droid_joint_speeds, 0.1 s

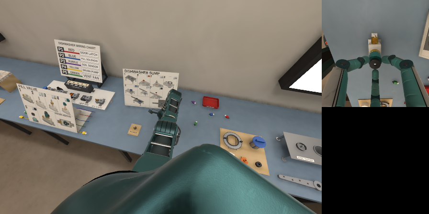R joints 61 43 38 21 -114 35, 331 -385 940, -1 -2 -100, -6 -100 2, 36, tips 0 -26 152, 23 13 153, -23 13 153. Torso joints 834. Base. Head -49 54. Camera 78 -55 1718, 38 -44 -81, -75 -66 0

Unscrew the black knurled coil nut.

[0.16, -0.45, 0.84, 0.75, 0.57, 1.87, 0.76, 0.000, 0.000, 0.000, 0.000, 0.000, 0.000, 0.000, 0.000, 0.000, 0.000, 0.000, 0.000, 0.00, 0.00, 0.00]
